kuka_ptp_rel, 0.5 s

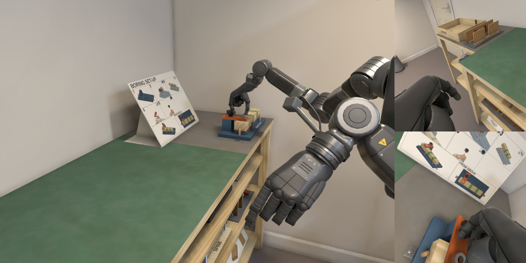R joints -30 51 78 84 47 -86 1, 139 -780 119, -4 5 -100, 60 -80 -6, 29, tips 15 14 124, 15 71 124, 6 43 74, -10 40 66, -21 39 59. L joints 56 13 -47 104 15 -99 82, 544 28 175, 23 -34 -91, -90 -44 -7, 44, tips 14 -6 125, 15 -87 125, 6 -44 74, -10 -40 66, -21 -39 59. Torso joints 318. Base. Camera 835 436 498, -35 -88 -32, -93 37 0

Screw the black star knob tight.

R: PTP_REL {A1 -0.33, A2 4.75, A3 0.98, A4 -11.88, A5 2.89, A6 4.05, A7 -8.17}
R: GRIP(34.8)
R: SET_index({index_x 1.5, index_y 10.3, index_z 0.5})
L: PTP_REL {A1 0.02, A2 -0.01, A3 -0.04, A4 0.48, A5 -0.08, A6 -0.40, A7 0.14}
L: GRIP(44.3)
SET_base({forward 0.8, left -0.1, turn_left 0.04})
